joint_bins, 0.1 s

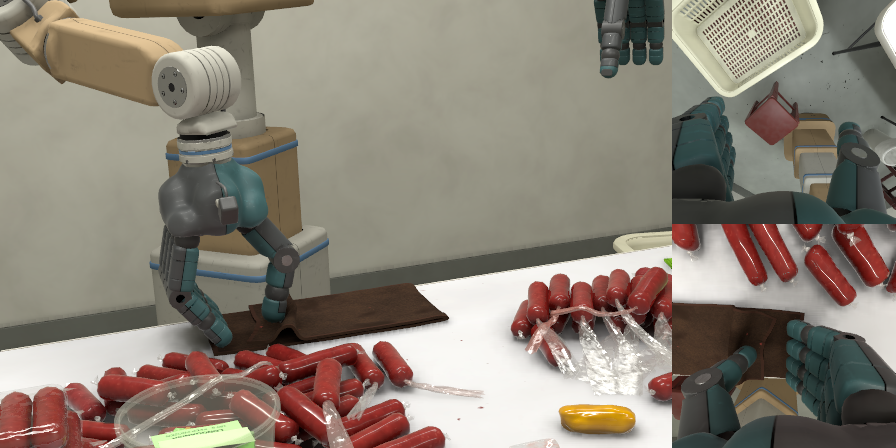R joints -1 46 78 -132 79 -54, 372 -564 788, 3 2 -100, -71 -70 -3, 44, tips 0 -55 180, 43 14 183, 14 14 183, -14 14 183, -43 14 183. L joints 51 14 59 16 -109 98, 653 241 995, 0 0 -100, 0 -100 0, 156, tips 0 97 180, 43 -93 183, 14 -93 183, -14 -93 183, -43 -93 183. Torso joints 634. Camera 965 -1367 1157, -46 84 -27, 88 47 -5

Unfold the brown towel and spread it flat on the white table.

123 133 126 135 123 126 74 128 128 128 128 128 128 128 128 128 128 128 128 128 128 128 128 128 128 128 128 128 255 128 128 128 128 128 128 128 128 128 128 128 128 128 128 128 128
